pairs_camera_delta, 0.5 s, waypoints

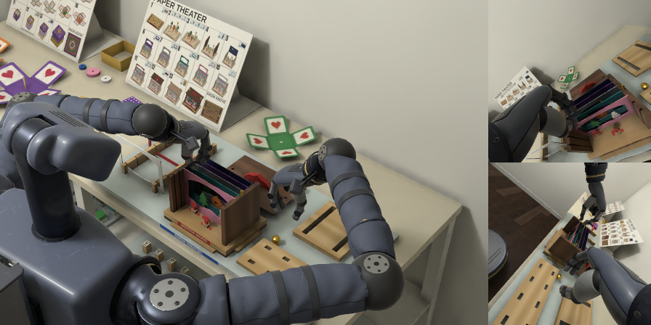R 95 104 1587, 1 78 63, -74 -41 53, 28, tips 15 25 125, 24 68 126, 6 68 125, -10 40 66, -22 39 59. L -111 -3 1711, 5 71 70, -63 57 -53, 10, tips 15 -35 124, 24 -59 125, 7 -60 125, -10 -41 60, -21 -39 54. Base. Camera 2066, -1 -78 -62

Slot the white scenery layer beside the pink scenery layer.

R: position x=-1 y=+0 z=+0 rotation rx=+0.0 ry=+0.0 rz=+0.0 thumb thumb_x=+0 thumb_y=+1 thumb_z=+0 index index_x=+0 index_y=+0 index_z=+0 middle middle_x=+0 middle_y=+0 middle_z=+0 ring ring_x=+0 ring_y=+0 ring_z=+0 little little_x=+0 little_y=+0 little_z=+0 | L: position x=-128 y=-83 z=+83 rotation rx=-1.9 ry=+1.6 rz=+1.3 grip=+5 thumb thumb_x=+0 thumb_y=+2 thumb_z=+0 index index_x=+0 index_y=-3 index_z=+0 middle middle_x=+0 middle_y=-2 middle_z=+0 ring ring_x=+0 ring_y=+0 ring_z=+5 little little_x=+1 little_y=+0 little_z=+5 | base forward=+0 left=+0 turn_left=+0.0
